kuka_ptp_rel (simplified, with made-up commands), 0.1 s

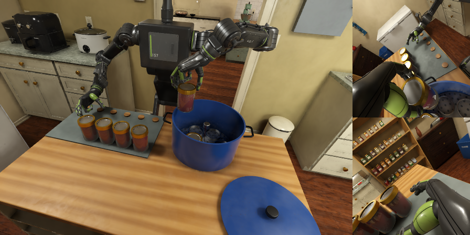R joints -30 50 -1 125 -20 -21 144, 429 -278 87, 66 68 -31, 72 -70 -1, 92, tips 15 -7 124, 24 100 125, 6 100 125, -10 41 66, -22 39 59. L joints 113 53 -99 94 132 -74 -49, 450 183 297, 0 0 -100, -3 100 0, 63, tips 14 -8 124, 25 -86 125, 7 -87 125, -10 -43 56, -22 -42 51. Torso joints 466. Base. Camera 1049 237 596, -79 -12 -60, -18 98 5

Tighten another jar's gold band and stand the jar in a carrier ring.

R: PTP_REL {A1 5.85, A2 0.09, A3 -4.19, A4 -2.58, A5 0.95, A6 -1.51, A7 -0.23}
R: GRIP(92.1)
L: PTP_REL {A1 1.23, A2 2.41, A3 -3.57, A4 5.24, A5 -6.88, A6 6.62, A7 11.91}
L: GRIP(48.2)
L: SET_thumb({thumb_x 1.1, thumb_y -0.1, thumb_z -0.3})
